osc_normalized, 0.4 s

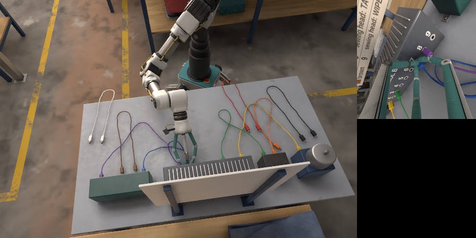R 345 -853 63, 48 -65 -58, -35 47 -81, 4, tips 0 2 193, 11 5 198, -11 5 198. Base. Camera 506 -1121 1039, -27 40 -87, 88 47 -6

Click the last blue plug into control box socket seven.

[-0.014, -0.012, -0.015, 0.000, 0.000, 0.000, 0.62, 0.000, 0.000, 0.000, 0.000, 0.000, 0.000, 0.000, 0.000, 0.000, 0.000, 0.000, 0.000]
